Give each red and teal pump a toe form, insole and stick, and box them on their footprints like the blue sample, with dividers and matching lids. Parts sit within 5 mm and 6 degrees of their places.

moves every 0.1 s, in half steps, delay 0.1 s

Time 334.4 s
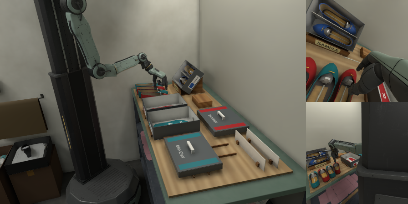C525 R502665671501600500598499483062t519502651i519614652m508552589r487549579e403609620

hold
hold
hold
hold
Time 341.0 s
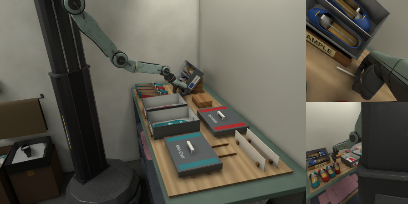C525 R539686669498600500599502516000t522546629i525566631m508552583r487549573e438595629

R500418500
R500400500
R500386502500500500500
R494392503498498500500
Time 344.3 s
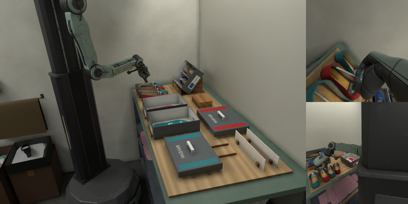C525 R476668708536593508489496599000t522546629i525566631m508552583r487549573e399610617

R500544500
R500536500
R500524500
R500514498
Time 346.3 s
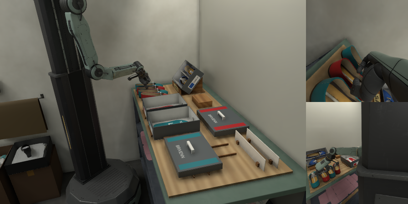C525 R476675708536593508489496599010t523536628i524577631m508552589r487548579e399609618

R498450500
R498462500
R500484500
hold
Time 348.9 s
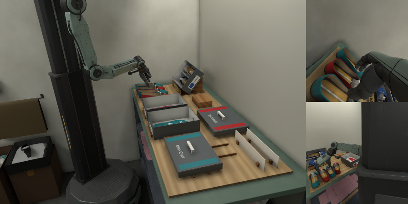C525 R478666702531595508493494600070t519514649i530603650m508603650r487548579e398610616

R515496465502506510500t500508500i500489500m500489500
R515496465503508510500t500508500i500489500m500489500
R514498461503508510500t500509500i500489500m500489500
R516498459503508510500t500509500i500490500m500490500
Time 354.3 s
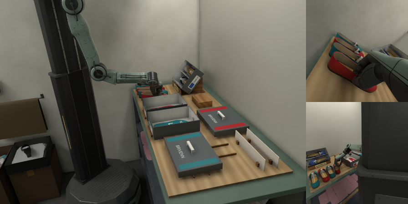C525 R492680664502598518522482596000t520547648i531566649m508566649r487550570e407609611

R500474498504500499500
R499464496508500499500
R499460496512500498500r500501499
R500468498510500498500
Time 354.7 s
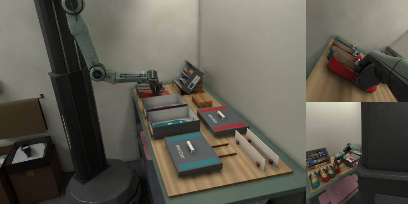C525 R492673664503597523522477595000t520548648i531566649m508566649r487551568e405609611

R498484500
hold
R500500500
hold
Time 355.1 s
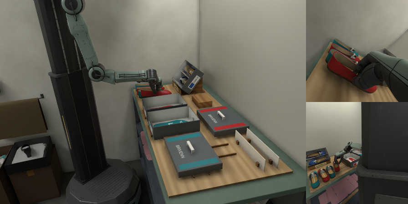C525 R492672664503597525522475594000t520548648i531566649m508566649r487551567e404609611

R500494498502500502500
R500486498
R502480498502500502500
R501478496
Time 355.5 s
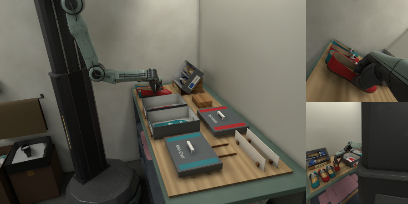C525 R492670664502597526522475594000t520548648i531566649m508566649r487551567e405609610

R502468490500498500500
R505456479500496500500
R512450460500492500500
R519450438500488500500
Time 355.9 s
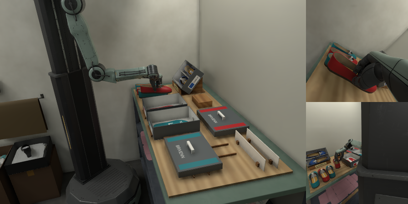C525 R493662660501597526520474595000t520548648i531566649m508566649r487551567e405609610

R526456419500484502500
R528468409500482502500
R530480402500480502500
R531490400500480500500
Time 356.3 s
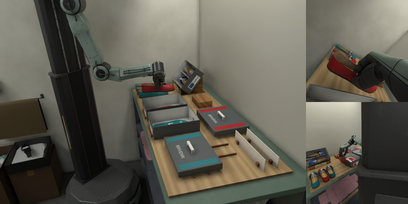C525 R499653640497596526507474596000t520548648i531566649m508566649r487551567e418606605

R528502409498482500500
R522514422498484500500
R518518443498488500500
R511518466
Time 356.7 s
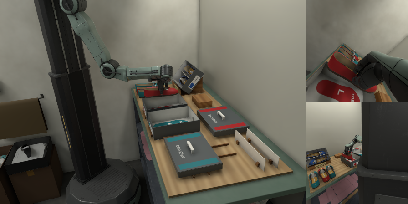C525 R504656623495596526496474596000t520548648i531566649m508566649r487551567e430601599

R504512483498496500500
hold
R500498500500500500500
hold
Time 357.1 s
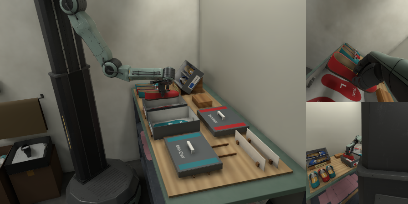C525 R504657621494597525494475597000t520548648i531566650m508566649r487551567e432600598

hold
R500512500
R500524498502502498500
R500534498
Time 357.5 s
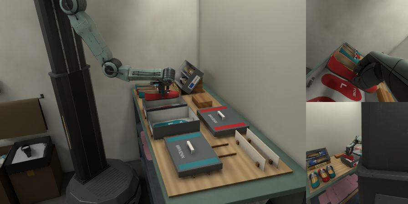C525 R504659621494597525495474597000t520548648i531566650m508566649r487551567e432600598

R500538500
R500542500
R500542500
R500542500
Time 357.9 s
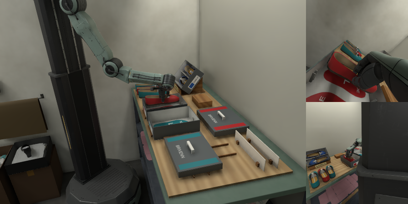C525 R504670621495596526495474596000t520548648i531566650m508566649r487551567e434599597

R500542500
R500536500
R500528498
R500520498
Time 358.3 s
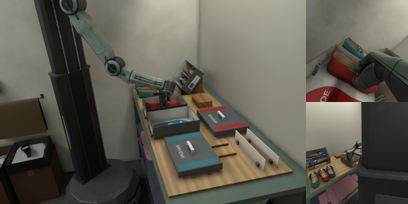C525 R504678621495596526495474596000t520548648i531566650m508566649r487551567e437597596

R500514500
hold
hold
hold
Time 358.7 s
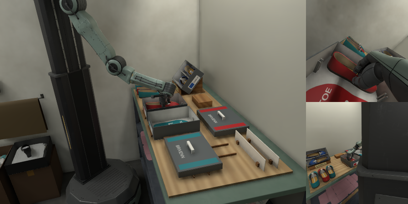C525 R504680621495597526495474596000t520548648i531566650m508566649r487551567e438597596

R500502500t501505498i499497499m500497498
Rt501500500i500500501m500499500
Rt500499500i500501500m500501500
hold
Rt500499500i500501499m500501500
Rt500499500i500501500m500501500
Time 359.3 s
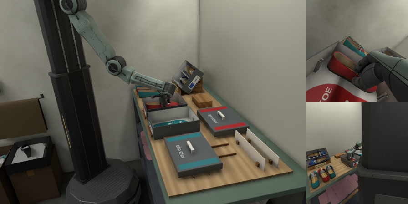C525 R504680621495597526495474596003t520546648i531568650m509568650r487551567e438597596

Rt500496500i500504500m500504500
Rt500496500i500503500m500503500
Rr500499502
Rt500498500r500498506
R500490500r500499506
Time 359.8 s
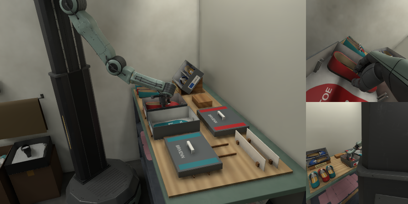C525 R504680621495596526495474596010t520542648i531571650m509571650r487551568e438597596

R498470502m500501500r500499507
R498452510r500499506
R491438522r500499505
R489432534498502500500
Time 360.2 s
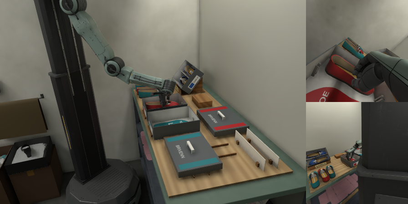C525 R504672622496597526495474596011t520541648i531571650m509572650r487549578e433600598

R483438559498504500500
R475444587498504500500r500500501
R468462608496506501500
R465490625496508501500
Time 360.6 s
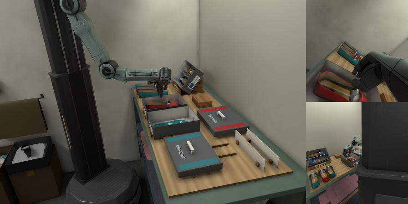C525 R500659637497597523498477597012t520541648i531571650m509572650r487548580e421605606

R464518633498508498500
R464536633498506498500
R465546627498506498500
R468552618498508498500
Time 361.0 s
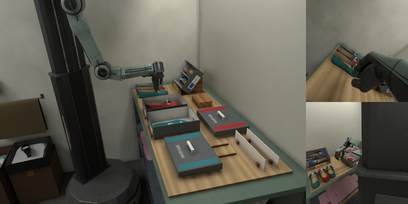C525 R493662662498598520502480598012t520541648i531571650m509572650r487549580e414607611

R474552593
R482544557500504498500
R492530526
R497514509
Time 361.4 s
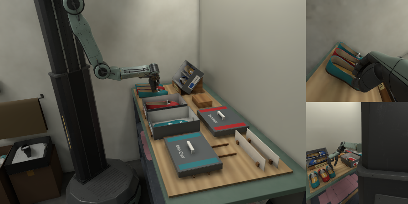C525 R488673681499599517506483598012t520541648i531571650m509572650r487549580e411608616

hold
hold
R498514500502500500500t500498500i500502500m500501500
R498526500
